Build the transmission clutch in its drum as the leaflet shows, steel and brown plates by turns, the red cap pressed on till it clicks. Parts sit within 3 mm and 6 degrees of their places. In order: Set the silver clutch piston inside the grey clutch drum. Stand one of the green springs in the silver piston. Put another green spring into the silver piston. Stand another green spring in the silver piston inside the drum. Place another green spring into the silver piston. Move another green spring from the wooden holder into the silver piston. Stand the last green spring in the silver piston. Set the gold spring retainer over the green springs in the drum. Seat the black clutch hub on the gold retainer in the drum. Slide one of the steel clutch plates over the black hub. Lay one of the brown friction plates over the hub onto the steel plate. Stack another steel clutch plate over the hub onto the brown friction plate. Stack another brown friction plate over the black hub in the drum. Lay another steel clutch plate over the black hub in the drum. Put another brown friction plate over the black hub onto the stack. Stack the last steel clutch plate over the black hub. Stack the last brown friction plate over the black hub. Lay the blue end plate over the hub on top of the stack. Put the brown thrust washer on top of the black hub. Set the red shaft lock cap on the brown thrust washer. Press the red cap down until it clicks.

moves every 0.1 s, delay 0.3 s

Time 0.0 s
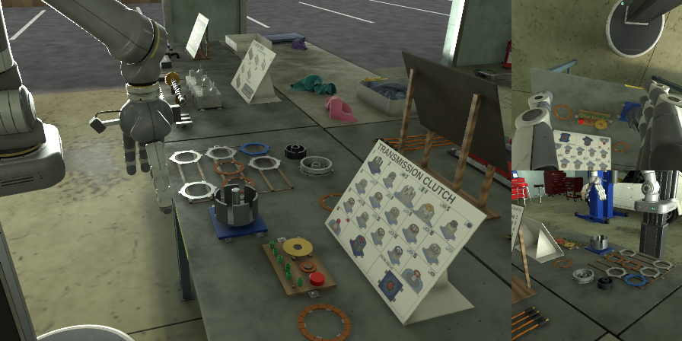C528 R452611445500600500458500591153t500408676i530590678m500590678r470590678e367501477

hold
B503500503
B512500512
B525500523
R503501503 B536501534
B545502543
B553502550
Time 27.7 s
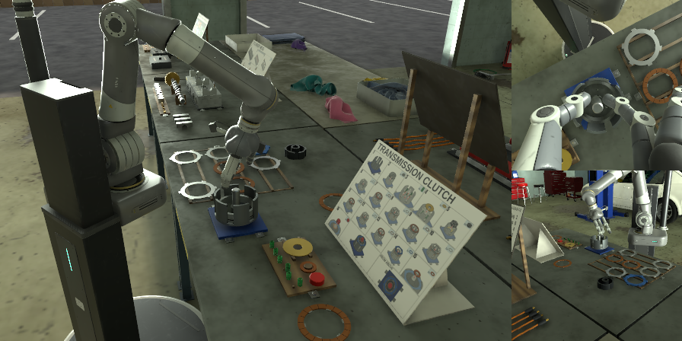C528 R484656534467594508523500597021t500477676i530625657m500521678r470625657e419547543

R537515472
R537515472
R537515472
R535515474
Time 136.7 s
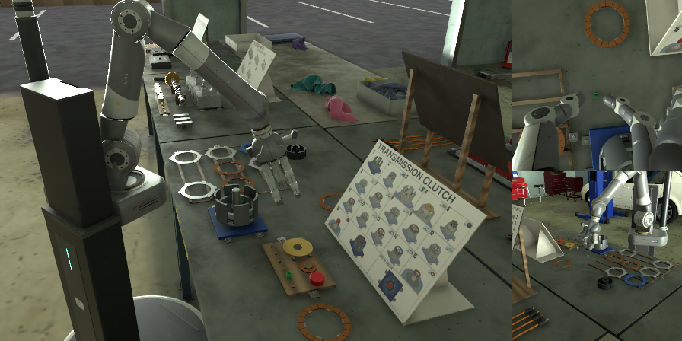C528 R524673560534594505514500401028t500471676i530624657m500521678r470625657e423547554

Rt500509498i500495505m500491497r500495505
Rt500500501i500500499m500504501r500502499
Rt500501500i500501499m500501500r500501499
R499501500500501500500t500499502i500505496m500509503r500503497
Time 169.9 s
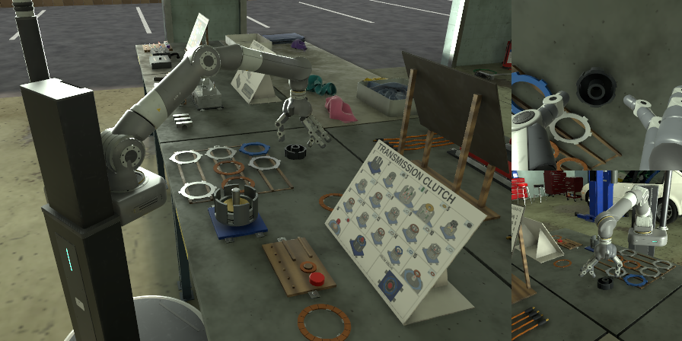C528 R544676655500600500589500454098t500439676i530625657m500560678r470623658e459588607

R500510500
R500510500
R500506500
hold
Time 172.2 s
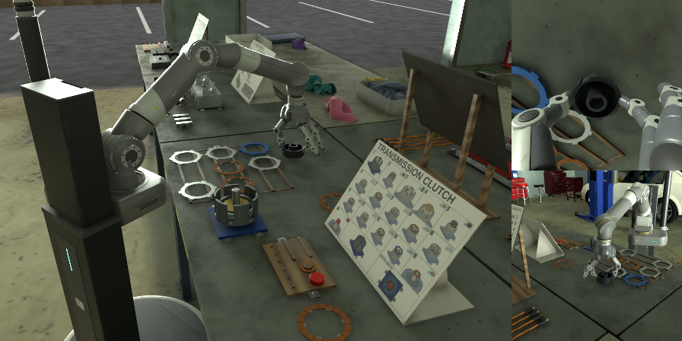C528 R540679647500600500588500452076t500449676i530607669m500548678r470608670e456581604

R480483452499503501500i500495502r500497502
R480483453499503501500
R480483453499503501500r500497501
R480483452499503501500r500499500
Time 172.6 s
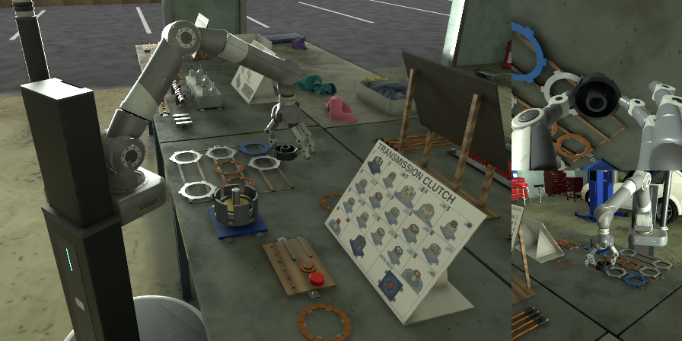C528 R531672626501600501585500448076t500449676i530597675m500548678r470604672e445566592

R480484452499503501500
R481484452499503501500r500497501
R480483453499503501500
R480484452499503501500
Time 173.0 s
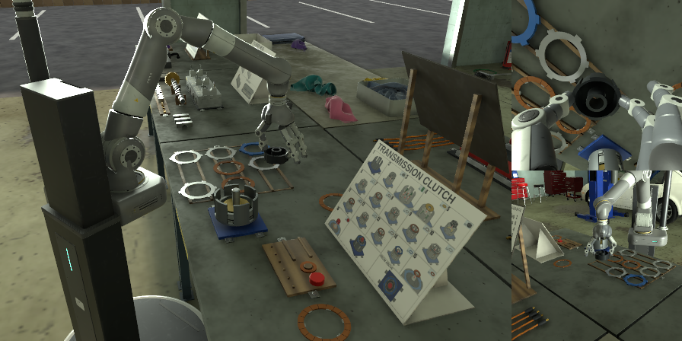C528 R521666605501600501583500444076t500449676i530595676m500548678r470599675e434555580

R480485452499503501500r500497501
R481486452499503501500
R481487452499503500500
R480488451499503500500
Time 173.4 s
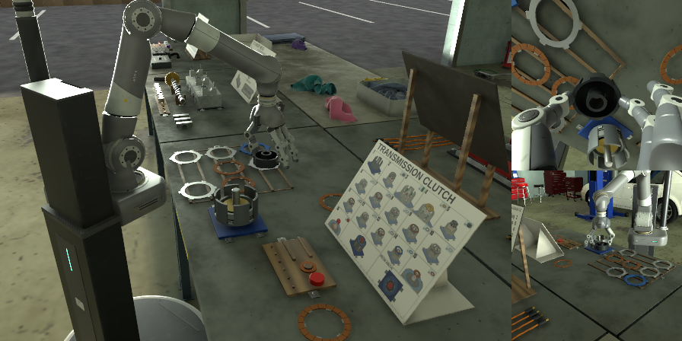C528 R511659584500600500580500440076t500449676i530595676m500548678r470596676e423549566

R480490451499503501500
R480493451499504501500
R480495451499504501500
R481497452499503501500
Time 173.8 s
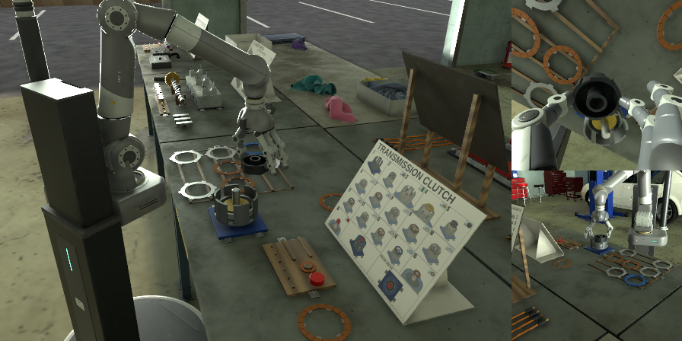C528 R502655563501600500577499437076t500449676i530595676m500548678r470594676e411545554

R485502462499502501500
R490505474499502501500
R495502486
hold
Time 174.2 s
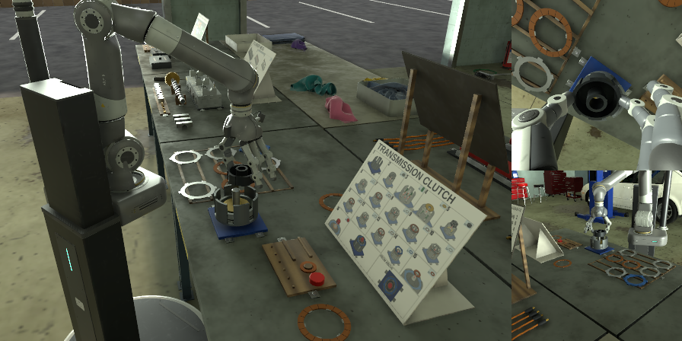C528 R492653542500600500574500433076t500449676i530595676m500548678r470594676e401545545

hold
hold
hold
hold
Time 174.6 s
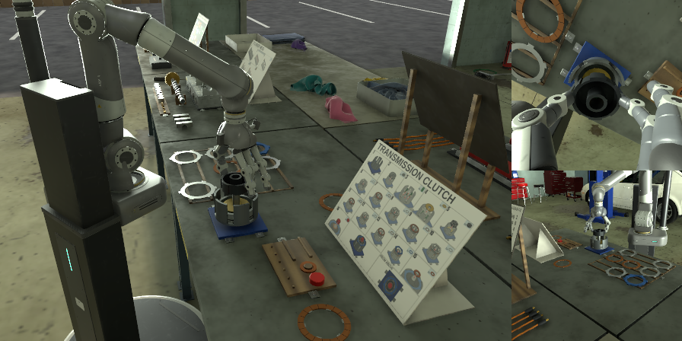C528 R489655535499600500573500431076t500449676i530595676m500548678r470594676e400545543

R500499501499500499500
R500500501498500499500
hold
hold
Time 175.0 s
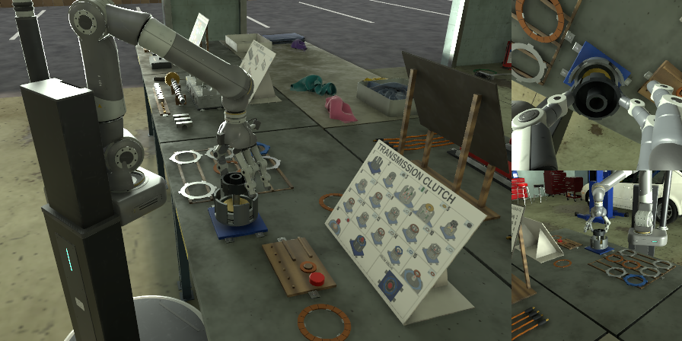C528 R489655535499600499573500431076t500449676i530595676m500548678r470594676e400545544

hold
R499500500
R500503500
R500506500
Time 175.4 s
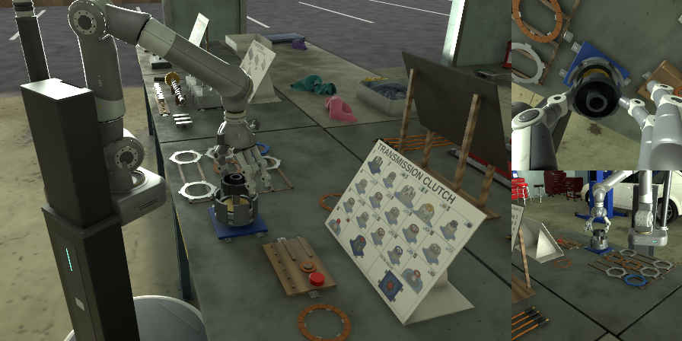C528 R489656535500600498573498431076t500449676i530595676m500548678r470594676e400545543

R500512500
R500517500
R500519500
R500518500
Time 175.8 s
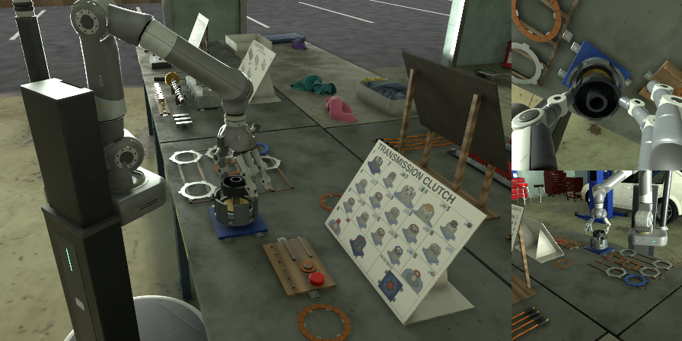C528 R489659535500600498573498431076t500449676i530595676m500548678r470594676e401545544

R500513500
R500507500
R500502500
hold
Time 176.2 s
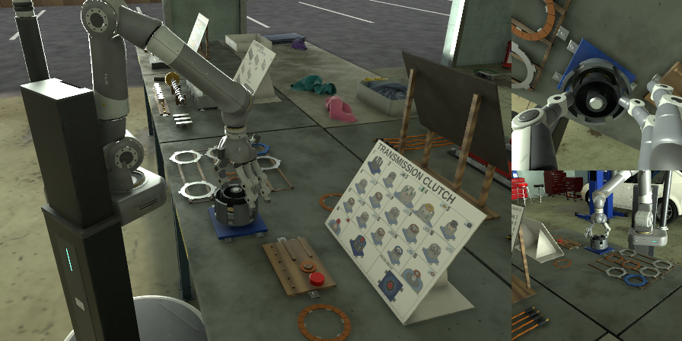C528 R489668535500600498573499431076t500449676i530595676m500548678r470594676e406545547

hold
R500501501t500508499m500487498
Rt500501500m500500501
R500500501t500498500m500501500
Rt500497501m500502500
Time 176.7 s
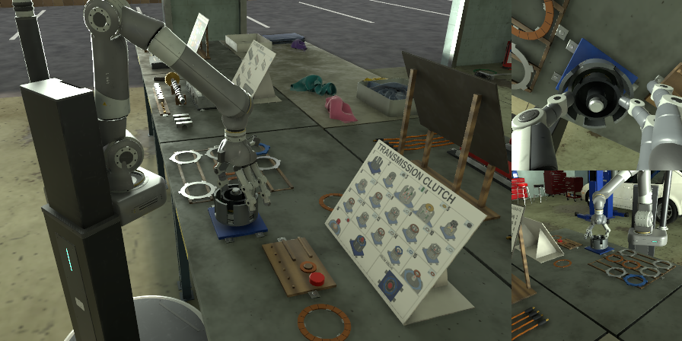C528 R489669535500600498573499432076t500449676i530595676m500548678r470594676e408545548

Rt500496501m500503500
Rt500486501i500508496m500512499r500509496
Rt500478500i500519490m500520499r500519489
Rt500472498i500520488m500522498r500520488
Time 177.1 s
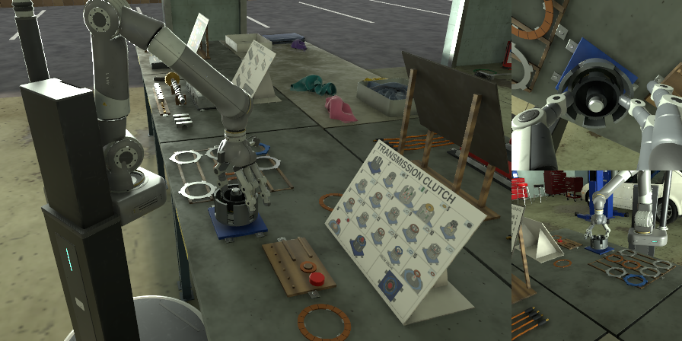C528 R489669535500600498573499432079t500448677i530595676m500550679r470594676e408545548

Rt500468496i500517488m500519498r500518488
Rt500477497i500513489m500503500r500514489
Rt500491498i500506496m500485501r500505496
Rt500501498i500496503m500473501r500495504
